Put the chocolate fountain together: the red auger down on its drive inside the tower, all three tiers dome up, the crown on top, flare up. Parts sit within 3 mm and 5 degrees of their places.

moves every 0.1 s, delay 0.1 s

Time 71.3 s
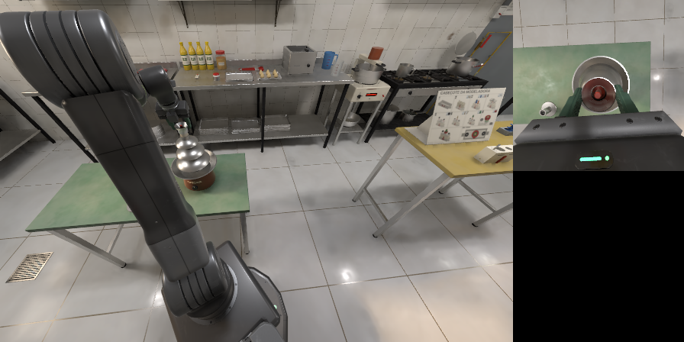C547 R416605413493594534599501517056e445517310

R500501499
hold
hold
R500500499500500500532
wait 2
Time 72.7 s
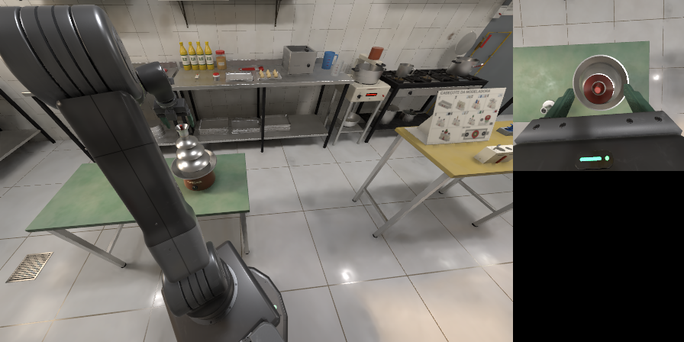C547 R416600410493594535599501517088e446516307

R504476475
R505481469
R506487465
R505493468
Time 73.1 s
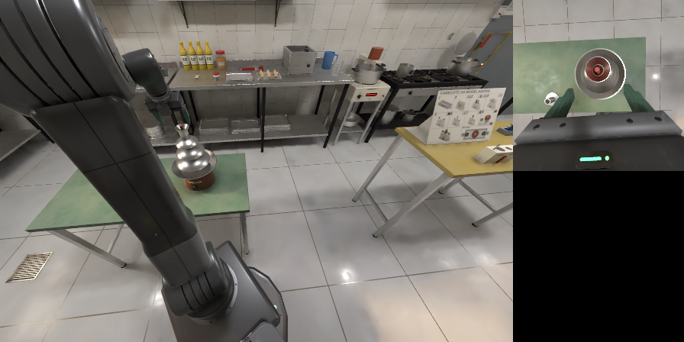C547 R418591399493594535599501517088e451512296

R504497476
R502499486
R501500494
hold
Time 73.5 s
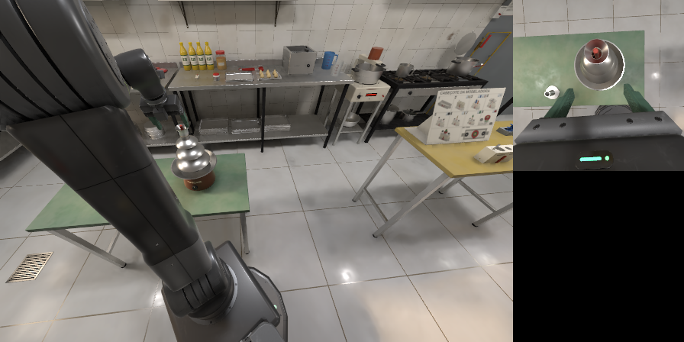C547 R420590390493594535599501517088e456510288

hold
hold
hold
hold
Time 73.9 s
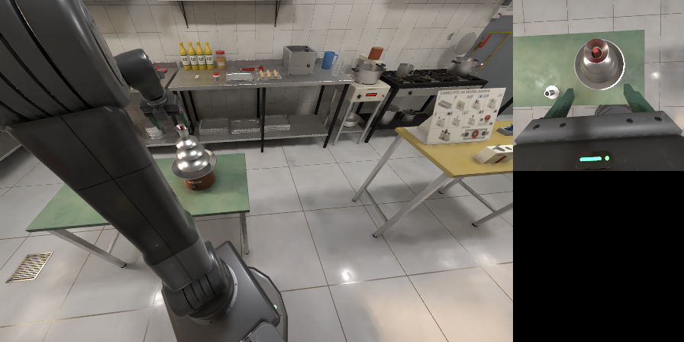C547 R420590390493594535599501517088e456510287

hold
hold
hold
hold
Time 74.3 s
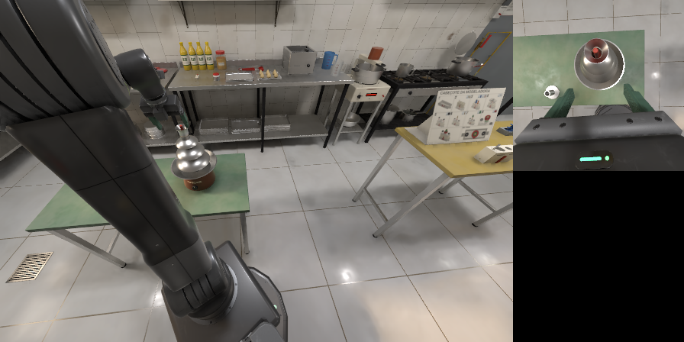C547 R420590390493594534599501517088e456510287

done
